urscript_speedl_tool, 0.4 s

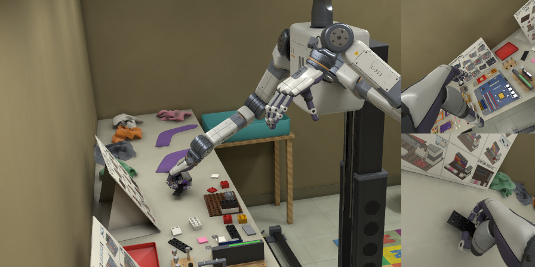R -150 928 1903, 0 100 0, -96 0 29, 16, tips 18 25 107, 18 67 108, 7 44 66, -10 41 59, -22 41 53. L 202 412 1206, 0 100 0, 99 0 17, 96, tips 15 12 123, 21 -106 124, 4 -106 125, -13 -107 122, -28 -104 102. Base. Camera 948, -2 34 94, 100 7 0

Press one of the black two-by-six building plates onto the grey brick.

speedl(in_tool([0.023, -0.201, -0.039, 0.00, 0.00, -0.40]), a=5) # right
rq_move(254) # right
set_thumb([-0.002, 0.003, 0.000]) # right
set_index([0.000, -0.002, -0.002]) # right
set_middle([0.000, 0.001, -0.007]) # right
set_ring([-0.002, 0.004, -0.007]) # right
set_little([0.000, 0.001, -0.002]) # right
speedl(in_tool([0.000, 0.000, 0.000, 0.00, 0.00, 0.00]), a=5) # left
rq_move(0) # left
set_thumb([0.000, 0.000, 0.000]) # left
set_index([0.000, 0.000, 0.000]) # left
set_middle([0.000, 0.000, 0.000]) # left
set_ring([0.000, 0.000, 0.000]) # left
set_little([0.000, 0.000, 0.000]) # left
set_base([0.000, 0.000, 0.000])
